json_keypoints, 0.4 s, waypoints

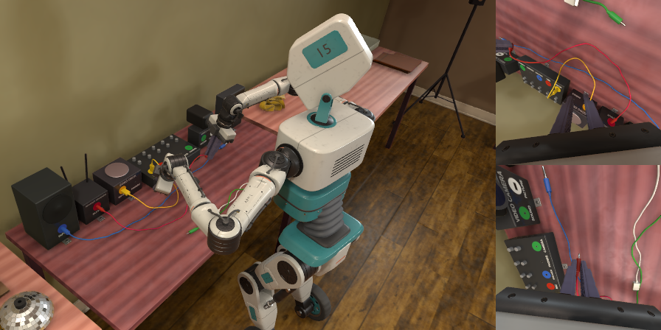R 469 140 113, 20 21 -96, -98 11 -18, 10. L 395 440 161, 60 -13 -79, -51 70 -50, 26. Base. Camera -583 1074 1180, 52 -59 -61, -68 -72 11
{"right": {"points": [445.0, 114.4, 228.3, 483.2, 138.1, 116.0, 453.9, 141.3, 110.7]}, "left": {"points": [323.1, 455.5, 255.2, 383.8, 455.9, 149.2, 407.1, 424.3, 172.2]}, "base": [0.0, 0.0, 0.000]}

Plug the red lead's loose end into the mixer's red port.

{"right": {"points": [499.5, 147.0, 221.8, 539.6, 213.4, 129.7, 520.4, 218.4, 127.2]}, "left": {"points": [323.1, 455.3, 255.3, 383.8, 455.8, 149.3, 407.1, 424.1, 172.3]}}
